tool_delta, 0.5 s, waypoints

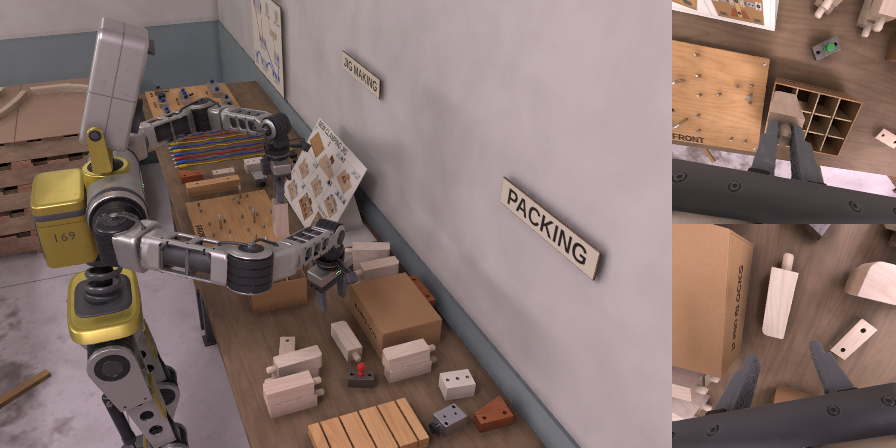R -8 999 1265, 4 99 11, -67 11 -73, 58. L -156 883 1579, 0 100 0, 30 0 -95, 15. Base. Camera 1136, 0 53 85, 100 0 0

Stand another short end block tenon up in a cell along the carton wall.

R540492525489508550500 L500500505500500500485 B500500500
